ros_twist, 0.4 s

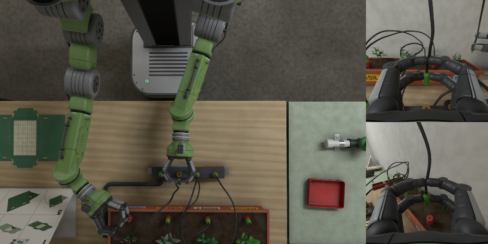R 746 -89 219, 69 73 2, 73 -69 -2, 0, tips 19 -8 130, 18 6 130, -18 11 128, -18 -12 129. L 616 93 172, 100 -4 8, -4 -100 2, 0, tips 19 9 130, 18 -5 130, -18 -12 129, -18 11 129. Base. Camera 420 132 1183, -2 -2 -100, 0 100 -2

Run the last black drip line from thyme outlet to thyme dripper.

right_twist: {linear: {x: 0.019, y: 0.010, z: -0.091}, angular: {x: 0.04, y: 0.01, z: -0.04}}
right_gripper: {position: 0.000}
right_thumb: {thumb_x: 0.000, thumb_y: 0.000, thumb_z: 0.000}
right_index: {index_x: 0.000, index_y: 0.000, index_z: 0.000}
right_middle: {middle_x: 0.000, middle_y: 0.000, middle_z: 0.000}
right_ring: {ring_x: 0.000, ring_y: 0.000, ring_z: 0.000}
left_twist: {linear: {x: -0.024, y: -0.005, z: -0.106}, angular: {x: 0.00, y: 0.07, z: 0.08}}
left_gripper: {position: 0.000}
left_thumb: {thumb_x: 0.000, thumb_y: 0.000, thumb_z: 0.000}
left_index: {index_x: 0.000, index_y: 0.000, index_z: 0.000}
left_middle: {middle_x: 0.000, middle_y: 0.000, middle_z: 0.000}
left_ring: {ring_x: 0.000, ring_y: 0.000, ring_z: 0.000}
cmd_vel: {linear: {x: 0.000, y: 0.000}, angular: {z: 0.000}}
